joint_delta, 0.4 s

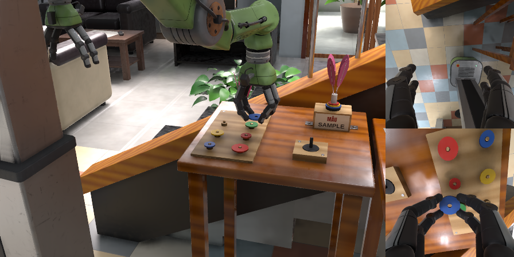R joints 8 -2 39 49 147 105 55, 506 -255 68, 0 0 -100, 10 100 0, 25, tips 18 -20 147, 18 21 146, -18 21 147, -18 -21 147. L joints 9 -36 65 83 58 -146 139, 387 247 215, 0 0 -100, 0 -100 0, 126, tips 18 74 147, 18 -74 147, -18 -74 147, -18 74 147. Torso joints 827. Base. Camera -485 -525 498, 83 38 -42, 40 -91 -4

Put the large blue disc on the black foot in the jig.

R636483514504495504363485t500502499i500497500m500496499r500504499 L499500500500499500500500 B500500500
